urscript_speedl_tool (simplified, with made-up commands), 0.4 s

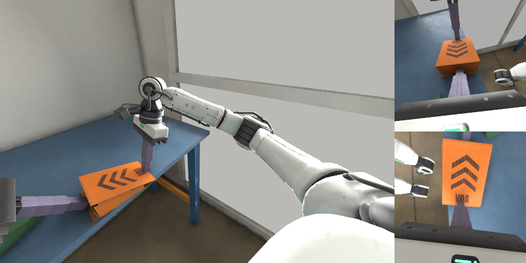R -171 349 344, -20 96 -18, -68 -1 73, 0. L -295 342 214, 47 71 52, 75 0 -67, 0. Base. Camera 1186, 0 52 86, 100 0 0

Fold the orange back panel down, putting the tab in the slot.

right: speedl(in_tool([0.046, 0.037, -0.076, -0.02, 0.32, 0.05]), a=5)
right: rq_move(255)
left: speedl(in_tool([-0.017, 0.015, -0.044, -0.02, -0.01, 0.03]), a=5)
left: rq_move(255)
set_base([0.000, 0.000, 0.000])
